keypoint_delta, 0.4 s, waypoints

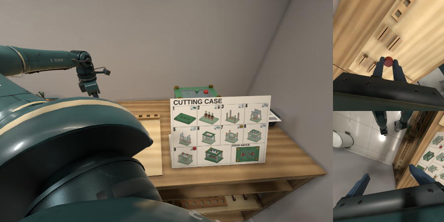R 315 157 -4, 0 100 0, -61 0 80, 110. L -338 358 519, 0 100 1, 53 0 -85, 24. Base. Head 53 38. Camera 540, 0 62 78, 100 0 0

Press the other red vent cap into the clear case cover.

R500500500 L646485541488500520512501479
